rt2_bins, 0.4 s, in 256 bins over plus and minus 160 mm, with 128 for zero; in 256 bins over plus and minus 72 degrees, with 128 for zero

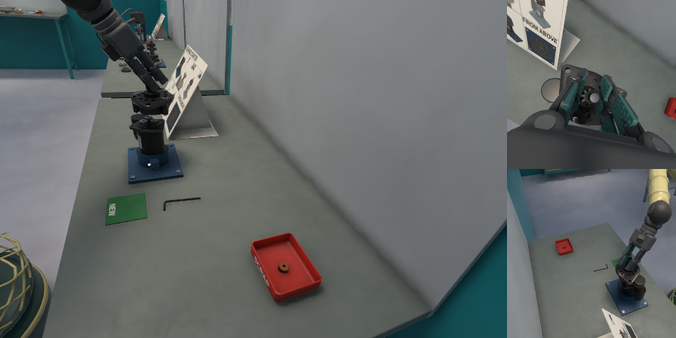R 760 -204 262, 56 8 -82, 15 -99 1, 25. Base. Camera 608 -959 464, 47 70 -53, 86 -50 9

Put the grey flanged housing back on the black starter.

0 118 133 118 128 128 128 255 128 128 128
